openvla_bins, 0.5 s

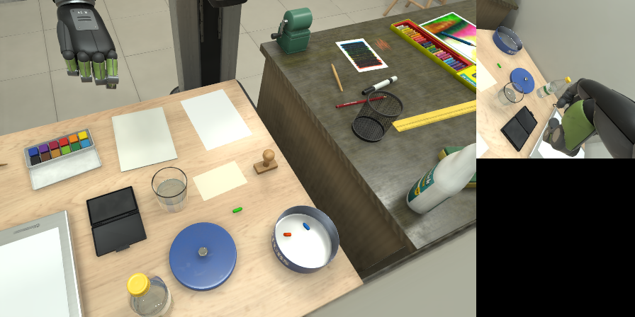R -248 -141 555, -19 71 68, 53 65 -54, 13, tips 19 31 98, 21 70 97, 6 50 71, -12 46 64, -26 44 58. Camera 688, 8 -56 -82

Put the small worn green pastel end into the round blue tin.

148 199 111 85 105 129 39 128 128 128 128 128 128 128 128 128 128 128 128 128 128 128
